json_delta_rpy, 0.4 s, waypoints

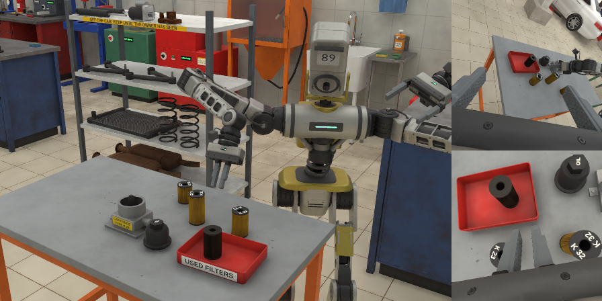R 419 -358 170, 52 -20 -83, -36 -93 0, 15. L 407 172 428, 43 -81 -41, -75 -57 34, 110. Base. Camera 1784 -239 815, -93 -6 -36, -7 100 1

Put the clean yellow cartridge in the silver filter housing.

{"right": {"position": {"x": -15.0, "y": 67.1, "z": -52.0}, "rotation": {"roll": 0.0, "pitch": 0.0, "yaw": 10.0}, "grip": 0.73}, "left": {"position": {"x": 0.2, "y": 0.2, "z": -1.1}}}
